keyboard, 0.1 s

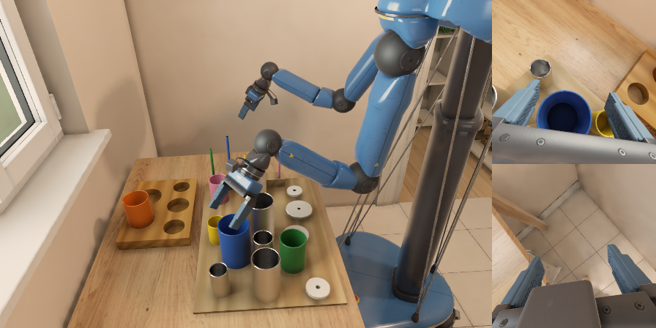R -31 703 1488, -45 87 18, 47 6 88, 94. L -92 648 741, -56 73 -40, -58 0 82, 94. Base. Camera 1587, -3 55 83, 100 5 0

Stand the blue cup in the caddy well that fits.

L> d8 w3 e1
